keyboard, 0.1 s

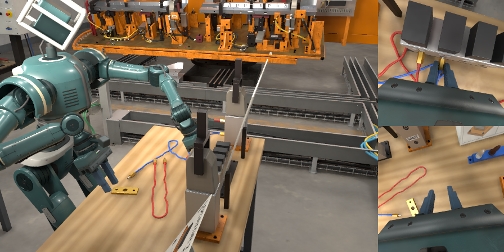R -242 585 844, 43 89 -14, -30 0 -95, 32. L 54 686 1145, 43 89 -12, -29 1 -96, 15. Base. Camera 739, -1 43 90, 100 2 0

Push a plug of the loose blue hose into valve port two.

L> d2 s1 x15
